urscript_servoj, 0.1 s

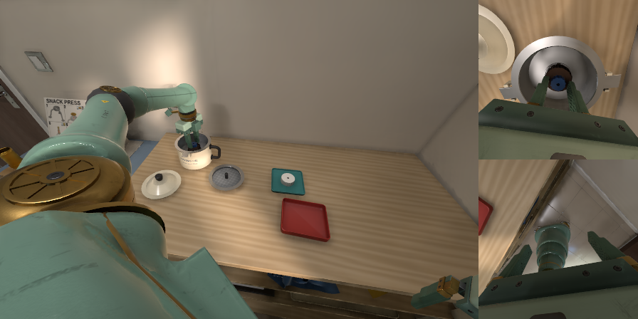R joints 104 41 -103 122 -117 96 -130, 382 -152 189, 0 0 -100, 0 -100 0, 110. L joints 83 76 -98 54 124 -86 110, 390 676 97, -1 0 -100, 95 31 -1, 36. Torso joints 383. Base. Head 48 42. Camera 107 62 577, 50 55 -67, 74 -67 0
servoj([1.8107, 0.7205, -1.7999, 2.1266, -2.0482, 1.6810, -2.2607]) # right
rq_move(0) # right
servoj([1.4426, 1.3315, -1.7054, 0.9387, 2.1716, -1.5080, 1.9157]) # left
rq_move(172) # left
set_torso([0.383])
set_base([0.000, 0.000, 0.0000])
set_head([0.8363, 0.7315])

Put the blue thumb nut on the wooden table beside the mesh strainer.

servoj([1.8105, 0.7201, -1.8001, 2.1257, -2.0481, 1.6809, -2.2611]) # right
servoj([1.3957, 1.3226, -1.6384, 0.9220, 2.1605, -1.5314, 1.3963]) # left
set_base([0.000, 0.000, 0.0003])
set_head([0.8337, 0.7315])
